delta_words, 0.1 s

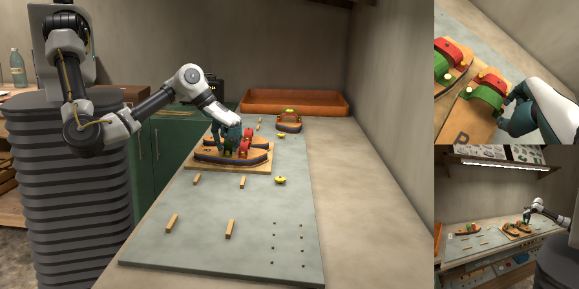R 27 348 978, 0 100 0, 98 0 -18, 14, tips 16 27 124, 15 67 125, 7 45 65, -10 42 58, -22 41 52. Base. Camera 429, 0 33 94, 100 1 0

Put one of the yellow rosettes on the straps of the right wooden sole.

R up 15 open 1t499500500i500501500m499499507r500499503l501498504 B500500500
